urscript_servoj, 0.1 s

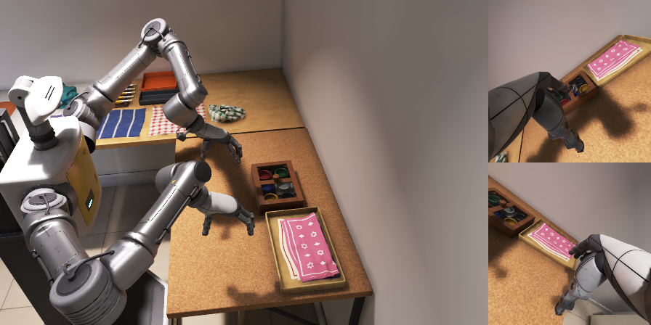R joints 87 81 -66 121 -105 75 -116, 548 -238 978, 2 0 -100, 100 -2 2, 104, tips 9 -10 133, 25 112 135, 7 112 136, -12 113 132. L joints 116 55 -94 115 -102 70 -92, 548 62 978, 2 0 -100, -100 2 -2, 104, tips 9 10 133, 25 -112 135, 7 -112 135, -12 -113 132. Torso joints 575. Base. Camera 543 -986 1805, 6 78 -63, 99 -11 -4
servoj([1.5227, 1.4208, -1.1589, 2.1076, -1.8336, 1.3177, -2.0240]) # right
rq_move(0) # right
set_thumb([0.009, -0.010, 0.133]) # right
set_index([0.025, 0.112, 0.135]) # right
set_middle([0.007, 0.112, 0.136]) # right
set_ring([-0.012, 0.113, 0.132]) # right
servoj([2.0300, 0.9619, -1.6438, 2.0066, -1.7842, 1.2154, -1.6106]) # left
rq_move(0) # left
set_thumb([0.009, 0.010, 0.133]) # left
set_index([0.025, -0.112, 0.135]) # left
set_middle([0.007, -0.112, 0.135]) # left
set_ring([-0.012, -0.113, 0.132]) # left
set_torso([0.575])
set_base([0.000, 0.000, 0.0000])

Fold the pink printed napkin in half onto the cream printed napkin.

servoj([1.5232, 1.4227, -1.1575, 2.1124, -1.8286, 1.3213, -2.0226]) # right
set_thumb([0.009, -0.010, 0.134]) # right
servoj([2.0310, 0.9649, -1.6435, 2.0095, -1.7789, 1.2184, -1.6129]) # left
set_index([0.025, -0.112, 0.134]) # left
set_middle([0.007, -0.113, 0.135]) # left
set_base([0.000, 0.000, -0.0002])
